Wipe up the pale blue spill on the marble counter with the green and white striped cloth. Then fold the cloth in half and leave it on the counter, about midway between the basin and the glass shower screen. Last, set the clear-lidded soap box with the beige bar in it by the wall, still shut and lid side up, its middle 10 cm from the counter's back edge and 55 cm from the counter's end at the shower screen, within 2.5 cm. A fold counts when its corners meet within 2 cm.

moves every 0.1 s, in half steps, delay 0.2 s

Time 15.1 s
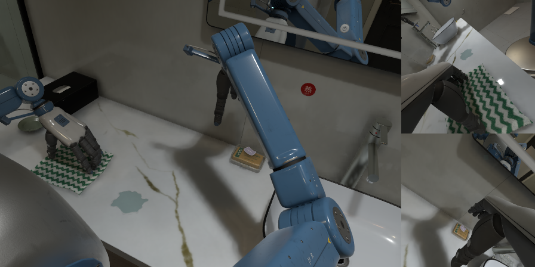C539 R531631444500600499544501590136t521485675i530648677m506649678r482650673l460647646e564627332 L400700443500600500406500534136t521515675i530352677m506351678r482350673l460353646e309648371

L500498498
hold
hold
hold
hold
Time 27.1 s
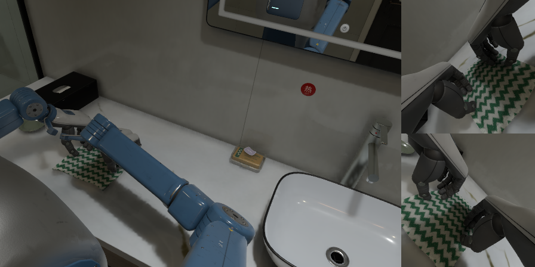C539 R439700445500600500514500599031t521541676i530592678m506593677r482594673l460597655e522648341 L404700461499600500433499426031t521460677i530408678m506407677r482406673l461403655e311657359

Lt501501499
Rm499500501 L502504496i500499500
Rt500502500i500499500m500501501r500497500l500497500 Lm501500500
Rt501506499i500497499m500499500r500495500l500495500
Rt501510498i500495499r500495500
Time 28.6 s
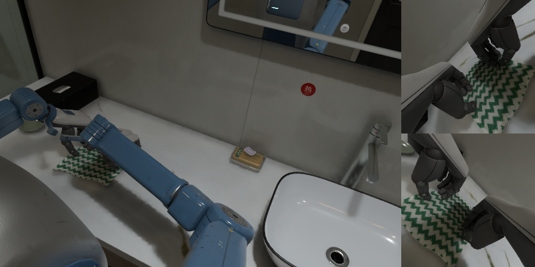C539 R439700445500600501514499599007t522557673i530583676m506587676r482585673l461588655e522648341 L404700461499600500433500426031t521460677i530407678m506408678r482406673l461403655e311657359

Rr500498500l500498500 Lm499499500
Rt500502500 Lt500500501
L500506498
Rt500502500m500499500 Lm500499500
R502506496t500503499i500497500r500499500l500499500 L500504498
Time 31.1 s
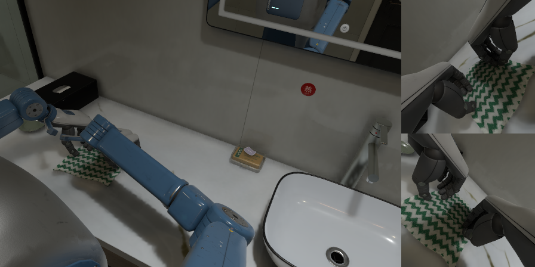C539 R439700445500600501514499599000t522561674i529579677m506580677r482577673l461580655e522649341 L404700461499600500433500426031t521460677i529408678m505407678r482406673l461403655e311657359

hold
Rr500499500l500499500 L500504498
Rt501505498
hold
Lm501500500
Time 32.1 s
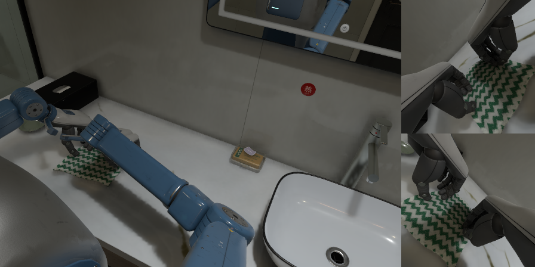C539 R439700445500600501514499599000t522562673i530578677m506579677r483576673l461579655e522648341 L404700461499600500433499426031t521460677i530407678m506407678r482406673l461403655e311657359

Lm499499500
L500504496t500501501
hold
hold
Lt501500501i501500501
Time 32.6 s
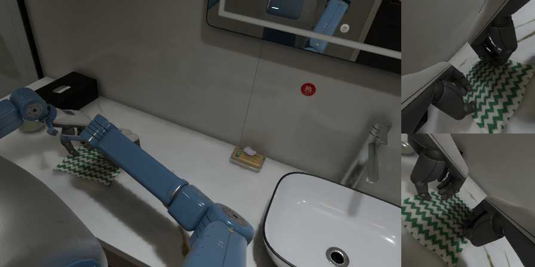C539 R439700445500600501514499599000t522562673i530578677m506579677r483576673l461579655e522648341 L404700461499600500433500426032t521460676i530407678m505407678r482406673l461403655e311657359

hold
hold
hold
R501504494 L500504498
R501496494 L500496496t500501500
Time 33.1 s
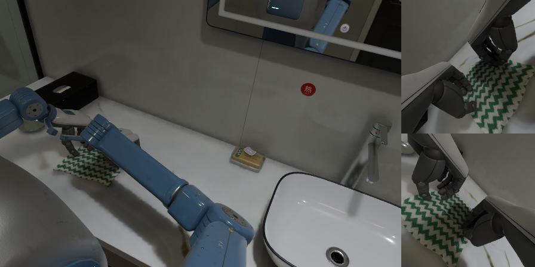C539 R439700445500600501514499599000t522562673i530578677m506579677r483576673l461579655e522648341 L404700461499600500433500426031t521460677i530408678m505407678r482406673l461403655e311657359

R500486496 L500486496i499499500
R500470498 L500470496
R500460498t500504499 L500458498
R502470496 L502468498t500499499i500501499m500501500
R502488496
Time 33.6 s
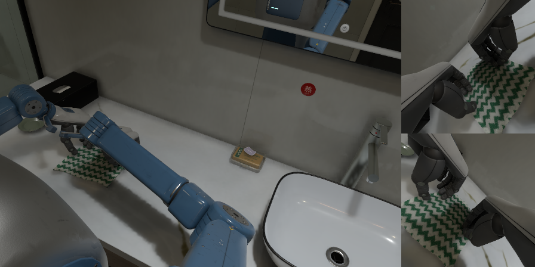C539 R439695445500600500514499599000t522563673i530577677m506578677r483576673l461579655e522647342 L404695461499600500433499426033t521461677i529407678m505407678r482406673l461403655e310656361

R502498498t500491503i500502501m500501501r500499500l500499500 Lt500499500
Rt500494503i500499501m500497501r500495500l500495500
Rt500496503i500498501r500498500l500498500
Ri500496500m500496500
Rt500503501i500496500m500497500
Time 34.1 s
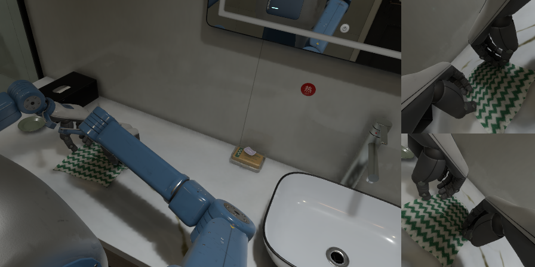C539 R439694445500600500514500599000t521557676i530577678m506575678r482573673l461575655e523647343 L404694461499600500433499426030t522459677i530408678m505408678r482406673l461403655e310655361

Rt500504499i499497499l500501500
Rt501510497i499494498m500497499
Rt502514495i499492497m500496498
Rt501506498i500495499m500498499
Rt501502499i500497499m501500500
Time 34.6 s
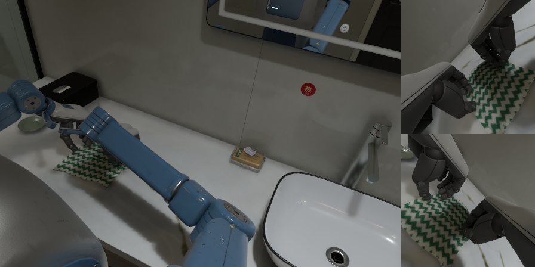C539 R439694445500600500514500599000t521560676i530575678m506572677r482574673l461577655e523647343 L404694461499600500433499426030t522459677i530408678m505408678r482406673l461403655e310655361

Rt500501499i500498499m500501500
hold
hold
hold
Rm500499500
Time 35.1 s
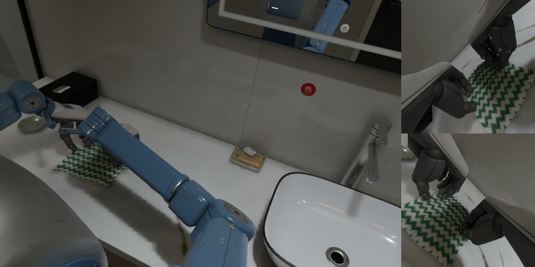C539 R439694445500600500514500599000t521559676i530575678m506573677r482574673l461577655e523647343 L404694461499600500433499426030t522459677i530408678m505408678r482406673l461403655e310655361

hold
hold
hold
Ri499497499
hold
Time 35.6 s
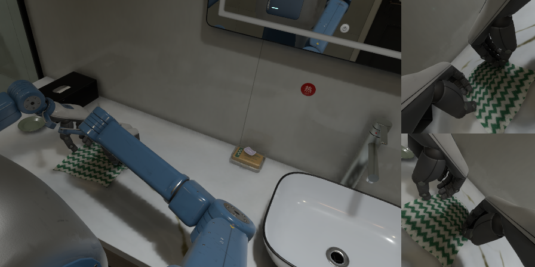C539 R439694445500600500514500599000t521559676i530575678m506572677r482574673l461577655e523647343 L404694461499600500433499426030t522459677i530408678m505408678r482406673l461403655e310655361

hold
hold
hold
hold
hold
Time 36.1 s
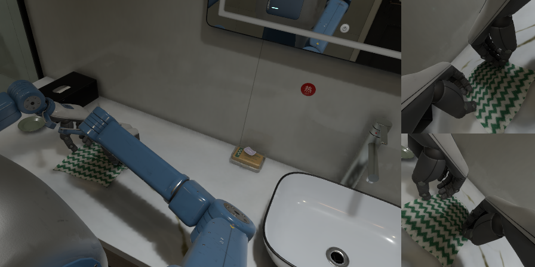C539 R439694445500600500514500599000t521558676i529574678m506572677r482574673l461577655e523647342 L404694461499600500433499426030t522459677i530408678m505408678r482406673l461403655e310655361

hold
hold
hold
hold
Ri500498499
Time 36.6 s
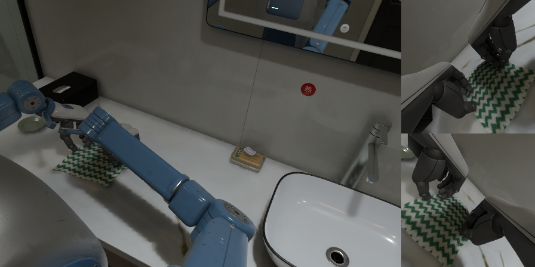C539 R439694445500600500514500599000t521558676i529574678m506572677r482574673l461577655e523647342 L404694461499600500433499426030t522459677i530408678m505408678r482406673l461403655e310655361

hold
Rt501502500i500499500m500501501r500501500l500501500 Lt500503500i500497501m500497500r500498500l500498500
Rt501496501i501505501m500507501r499506500l500506501
Rt501487501i500512501m500515501r500510499l500512500 Lr500498500
Rt501483501i500514501m500514500r500516500l500516500 Li500499500
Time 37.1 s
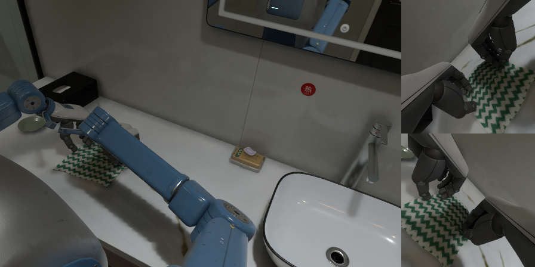C539 R439694445500600500514500599000t521558676i530575678m506574678r482575673l461578655e523647342 L404694461499600500433499426035t521461677i530406678m505406678r482405673l461402655e310655361

Rt500486500i500513500m500514500r500514500
Rl500508500
hold
Rm500501500
hold
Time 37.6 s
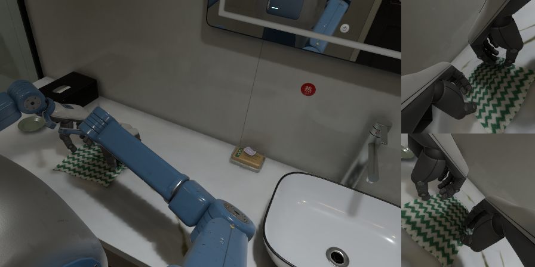C539 R439694445500600500514500599030t521541677i530592678m506592678r482592672l461595655e523647343 L404694461499600500433499426036t521462677i530405678m505405678r482404673l460402655e310655361

hold
R500498498
R496498500e497490510 L502498496
R494500502e497484514 L503500494t500498500i500502500m500502500r500502500l500502500
Re497488510 Lt500495499i500503499m500501500
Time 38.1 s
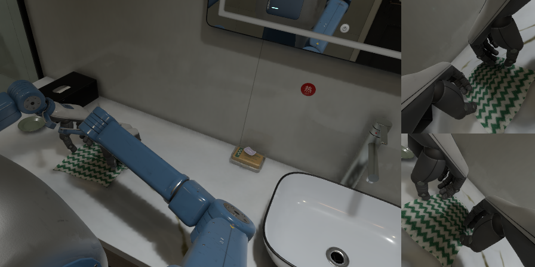C539 R439694445500600500514500599030t521541677i530592678m506592678r482593672l461596655e523646343 L404694461499600500433499426036t521462677i530405678m505405678r482404673l460402655e310655361

R498498498 Lt500499500i500501500r500501500l500501500
Li500501500m500501500
R500498496 L500498498t500501500
R502504498e502492506 L500504498
R502512498e505486510 L500512498
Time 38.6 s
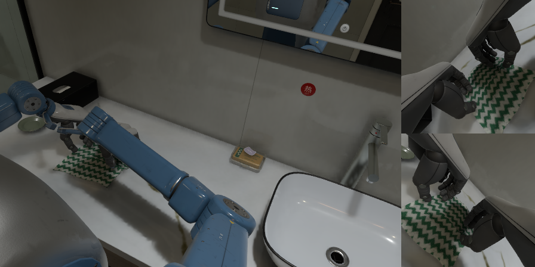C539 R438695445500600500514500599030t521541677i530592678m506592678r482593672l461596655e523645344 L405694461499600500433499426032t521460677i530407678m505407678r482406673l460403655e310656361

R502518498e505486510 L502518498
R500520496e502490506 L502518498
R502514498e500496504 L502514498
R502508498e496500502 L500508498
hold
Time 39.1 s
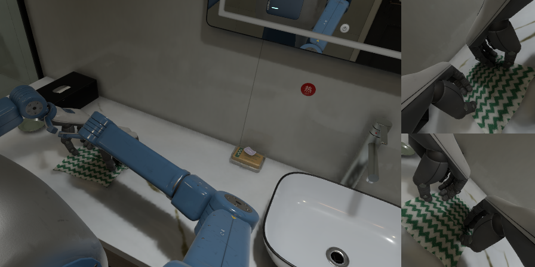C539 R438699445501600500514500599030t521541677i530592678m506592678r482593672l461596655e524642345 L405699461499600500433499426032t521460676i530407678m505407678r482406673l460403655e311657360

L500498498
hold
hold
Ri500500499
R502502498 L502500498
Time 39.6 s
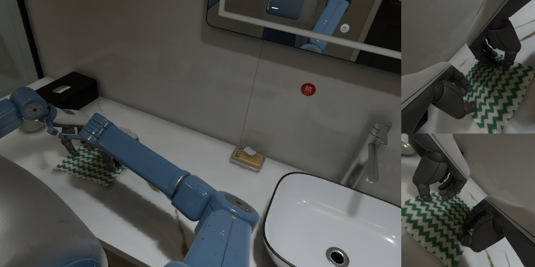C539 R438700445500600500514500599030t521541677i530592678m506592678r482593672l461596655e524643345 L405700461499600500433499426032t521460676i530407678m505407678r482406673l460403655e311657360

L502504498
R502502498i499501500 L500506498i500499500
R502504498
hold
L500506498
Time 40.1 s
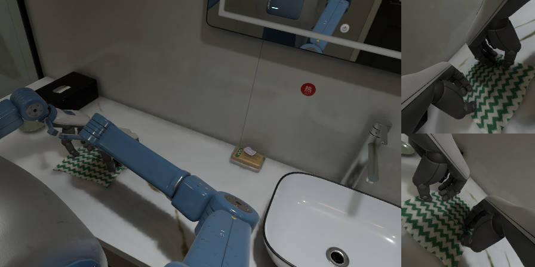C539 R438700445500600500514500599030t521541677i529592677m506592678r482593672l461596655e524643345 L405700461499600500433499426032t521460676i530407678m505407678r482406673l460403655e311657359

Ri500500501
hold
Rt500502500m500498500r500498500l500497500 Lt500499500i500501500m500502500r500502500l501503500
Rt500505500i501496500m500495500r500495500l500495500 L500504498t500496500i500504500m500504500r500505500l501505500
Ri501494500l500494500 Lm500504500l500505500
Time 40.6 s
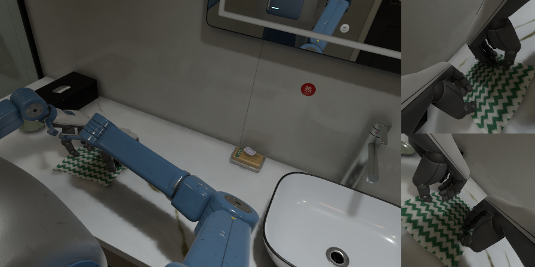C539 R438700445500600500514500599030t521541677i529592678m506592678r482592672l461595655e524643345 L405700461499600500433499426031t522460676i530408678m505407678r482406673l461403655e311657359

Rt500505500m500495500r500495500l500494500 L500504496t500496500i500504500m500505500r500505500l500505500
Rt500505500i500494500m500495500r500495500l500494500 Lt500496500i500504500m500505500r500505500l500505500
Rt500505500i500493500m500495500r500495500l500494500 Lt500496500i500504500m500505500r500505500l500505500
Rt500506500i500493500m500495500r500495500l501494500 Lt500496500i500504500m500505500r500505500l500505500
Rt500506500i500493500m500495500r500495500l501494500 Lt500496500i500505500m500505500r500505500l500505500
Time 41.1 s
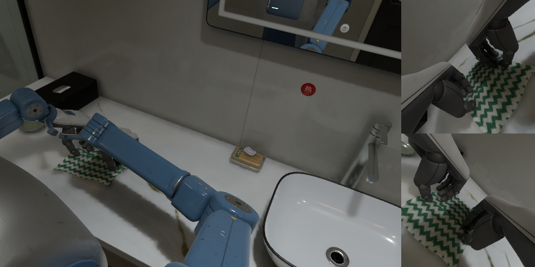C539 R438700446500600501514499599017t521546677i530585679m506585678r482584672l460585655e524643345 L405700461499600500433499426020t521455677i530413678m506414678r482414673l461412655e311657359

Rt500506500i499492499m500494500r500495500l500494500 L500504498t500496500i500505500m500505500r500505500l500505500
Rt500507500i499491499m500494500r500495500l500495500 Lt500495500i500505500m500505500r500505500l500505500
R502506496t500508499i499496498m500494499r500495500l500494500 Lt500495500i500505500m500505500r500505500l500505500
Rt500503498m500493499r500495500l500495500 Lt500495500i500506500m500505500r500505500l500505500
Rt501503498m500493499r500495500 Lt500495500i500506500m500505500r500505500l500505500
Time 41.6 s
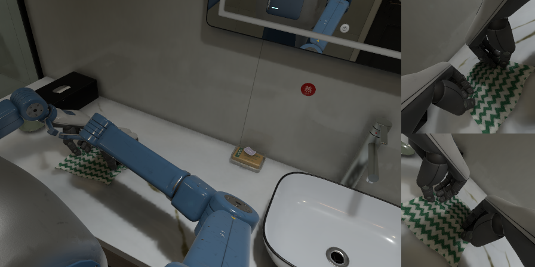C539 R438700446500600501514499599007t521550678i530578679m505578679r482577673l461577655e524643345 L405700461499600500433500426008t521450677i530419678m506421678r482422673l461420655e311657359

R504504496i500497499r500495500 Lt500495500i500507500m500505500r500505500l500505500
Rt501510498i500496499m501499499r500498500 Lt500494500i500507499m500506500r500505500l501504500
Rt502516496i500493498m501498498l500501500 Lt500494500i500508499m500506500
R502504496t502521494i499490496m501497497 L498504496t500496499i499505499m500502499
R502506498 Lt501490497i499507498m500504498
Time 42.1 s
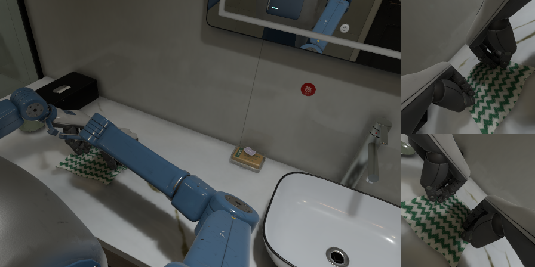C539 R438700445500600501514499599004t521552677i530579679m506576679r482571673l461573655e524643345 L405700461499600500433500426000t521446678i531426679m505427679r482429673l461427655e311657360

Lt501484495i499510497m501506497
Ri499491497 Lt502480494i499512496m501507497
hold
L500504498
hold
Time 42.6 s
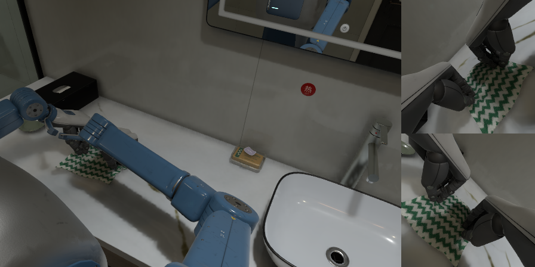C539 R438700445500600501514499599003t521554677i530578678m506577678r482571673l460574655e524643345 L405700461499600500433500426000t521445678i531429678m506427679r482430673l461427655e311657359

hold
R504498498t502516495 L500498498t502482494i498509497
R504492498t502509497i500497498m500500499r500505500l500506500 L500490498t501491496i499501499m500500498r500494500l499494500
R504488498t501497499i500505499m500507499r501510500l500509500 L500484498t501504499i500489501m500489499r500486501l498488500
R502484500t501491500i500509500m500511500r501510499l500514500 L500480496t500511499i500481501m500487498r500482500l501487500
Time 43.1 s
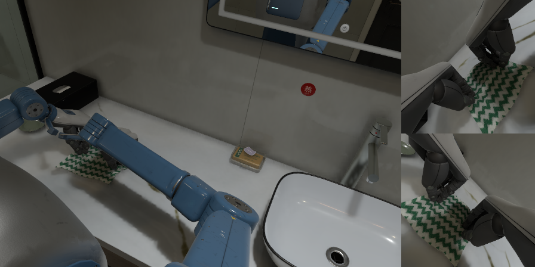C539 R438699445500600500514500599003t521554677i530579678m506577678r482572673l460575655e524643345 L405699461499600500433499426000t521444678i530429678m506427679r482429673l461426655e311657360

R502484502t500489500i499509500m500510500r500511500l500509500 L502480496t500514500i500481499m500485499l500490500
R502486502r500509500l500509500 L504484496t500510500m500492500r500493499l501491500
R504492502t500497500i500502500m500501500 L504490498t500504500i500497499
R502494504 L504494498r500499500
Rt500501500
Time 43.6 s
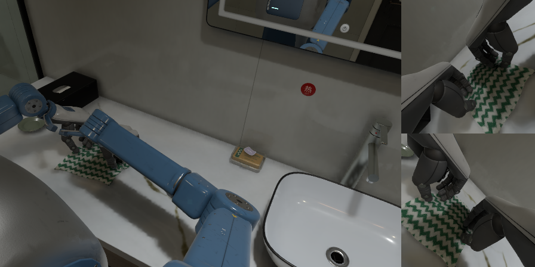C539 R439697446500600500514500599024t521544676i529589678m506589678r483588672l460591655e525642346 L405696461499600500433499426025t521456676i530410678m506410678r482411672l461409655e311656361

hold
Rt500501500 Lt500499500
R502498496
hold
hold
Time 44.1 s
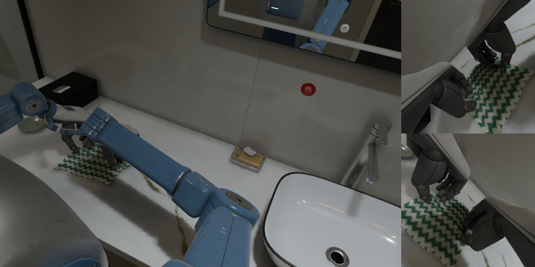C539 R439696447500600500514500599022t521545676i530589678m506588678r483589672l460592655e524641346 L405695461499600500433499426025t521456676i530411678m506410678r482410673l461408655e311656361

R502498500t500498500i500501500m500502500r500502500l501501500 L502498498t500504500i500496500m500496500r500496500l500495500
R502498502 L502498500t500507500i500494500m500494500r500493500l500493500
R502500504 L502500500t500506500r500494500
R502502502l500501500 L502502500
R502504500 L502506498
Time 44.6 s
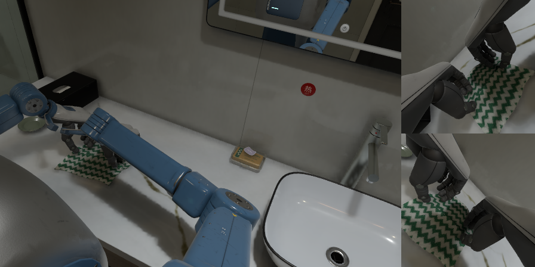C539 R439697448500600500514500599025t521543676i530589678m506590678r483591672l461593655e524641346 L406696461499600500433499426035t521462676i530405678m506405678r482404673l461401655e311656361

R502506498 L502508498
R502508498 L502512498
R502508498 L500512498
R502506498 L500508498
R500504498 L500504498
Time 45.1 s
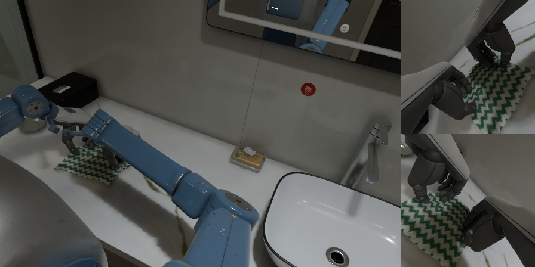C539 R440699448500600500514500599025t521543676i530590678m506590678r483591672l461593655e524642346 L406699461499600500433499426037t521462676i530405678m506405678r482404673l461401655e312657361

hold
L502498496
Rt500500501
hold
L500498498
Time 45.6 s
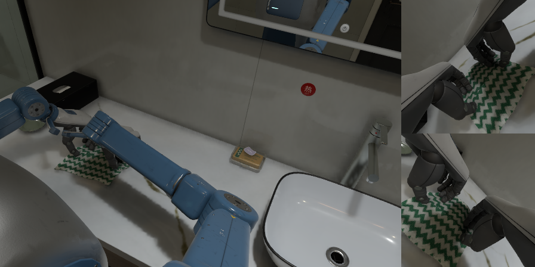C539 R439700448500600500514500599025t521543676i530589678m506590678r483591672l461593655e524642346 L406699461499600500433499426037t521462676i530405678m506405678r482404673l461401655e312657360

R502502496 L500500498
L500504498
L502504498
R502504498 L502504498
Rt500498500
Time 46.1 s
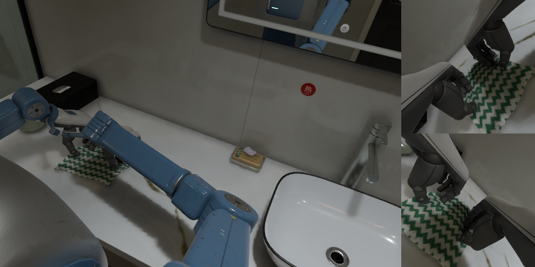C539 R439700448500600500514500599024t521544677i530590678m506590678r483591672l461593655e524642346 L406700461499600500433499426036t521462676i530405678m506405678r482404673l461401655e312658360

Li500499501
Rm500499500 L500504498m500499501
hold
Rt500501500i500499500m500498500r500499500l500498500 Lt500498500i500501500m500501500r500502500l500502500
Rt500505500i500495500m500495500r500496500l500495500 Lt500495500i500504500m500505500r500505500l500505500
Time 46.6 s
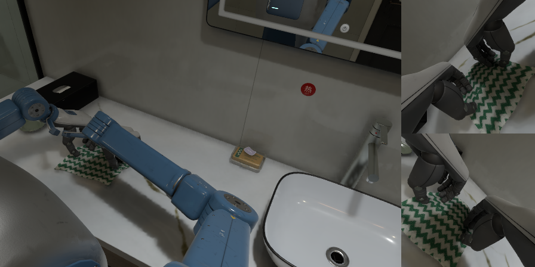C539 R440700448500600500514500599024t521544677i530589678m506589678r483591672l461593655e524642346 L406700461499600500433500426037t521463676i530405678m506405678r482404673l461401655e312658360

Rl500494500 Li500505500r500505500
R502504498t500505500i500495500m500495500r500496500l500494500 Lt500495500i500505500m500505500r500505500l500505500
Rt500506500i500495500m500495500r500496500l500494500 L500504496t500496500i500505500m500505500r500505500l500505500
Rt500501500i500495500m500495500r500496500l500494500 Lt500496500i500505500m500505500r500505500l500505500
Ri500494500m500495500r500496500l500494500 Lt500496500i500505500m500505500r500505500l500505500
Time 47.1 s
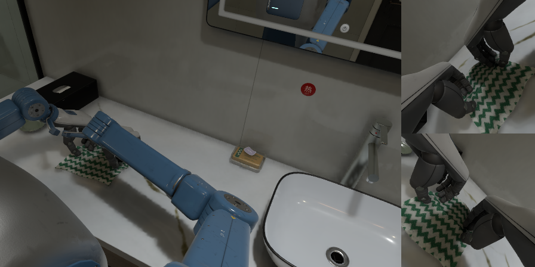C539 R439700448500600500514500599014t521547677i530583678m506583678r483585672l461585655e524643346 L406700461499600500433500426024t521457677i530411678m506411678r482411673l461408655e312658360

Ri500494500m500495500r500496500l500494500 Lt500496500i500506500m500505500r500505500l500505500
Ri500494500m500494500r500496500l500494500 Lt500496500i500506500m500505500r500505500l500505500
Ri500493499m500494499r500496500l500494500 Lt500495500i500506500m500505500r500505500l500505500
Ri500493499m500494499r500496500l500495500 Lt500495500i500507500m500505500r500505500l500505500
R502504496i500493499m500494499r500496500 Lt500495500i500507500m500505500r500505500l500505500
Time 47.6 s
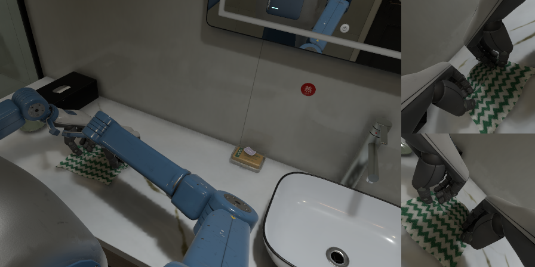C539 R439700448500600500514500599009t521546677i530576679m506577679r483579672l460576655e524642346 L406700461499600500433500426013t521452677i530418679m506418678r482418673l461415655e312658360

Rr500496500 Lt500495500i500508499m500505500r500505500l500506500
Rt501505499i499498499m500499499r500495500 Lt500494500i500502499m500506500r500506500l500506500
R502506496t501511497i499495498m500498498r500494500 L498504496t500494500m500506500r500506500l501506500
Rt502517496i499492497m500496498 Lt500493499m500506499r500505500l501505500
Rt502520495i499490497m500495498 Lt501495499i499505499m500502499
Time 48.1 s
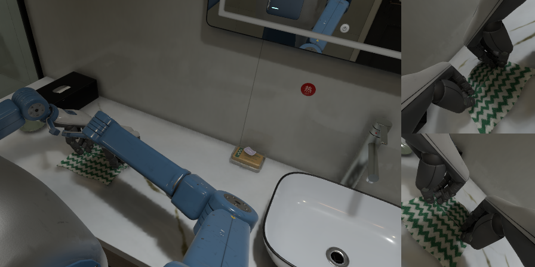C539 R439700448500600500514500599005t521547677i530573678m506574678r483572673l460573655e524643346 L406700461499600500433500426003t521447678i530421679m506424679r482427673l460424655e312658360

Lt501489497i499509498m500504498
R504504498m500495498 Lt502483495i499512497m501506497
Rt502516495i499490496m500494498 Lt502481494i499512496
Li499512496m501507497
Rm501494498 Lm500507497
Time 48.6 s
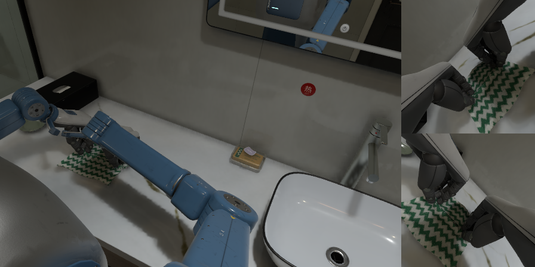C539 R439700448500600500514500599000t520552676i530571678m505573678r483570673l460573655e524643346 L406700461499600500433500426000t521445678i530423679m506425679r482430673l461427655e312658360

hold
hold
R504500498 L498500498t502481494
R504494498 L498492498
R504484498 L500484498
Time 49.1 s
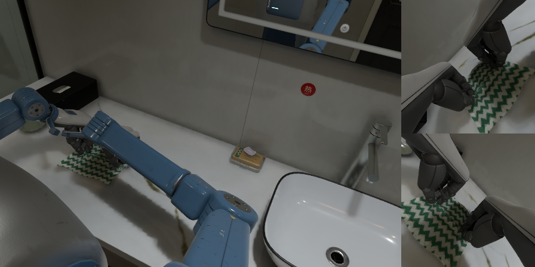C539 R439699448500600500514500599000t521552676i530571678m506573679r483570673l460573655e524642346 L406699461499600500433499426000t521445678i530423679m505426679r482430673l461427655e312657360

R502476496 L500474498i499512496
R502470496 L500470496
R502470496 L500470496
R502480498 L502480498
Lm501507497
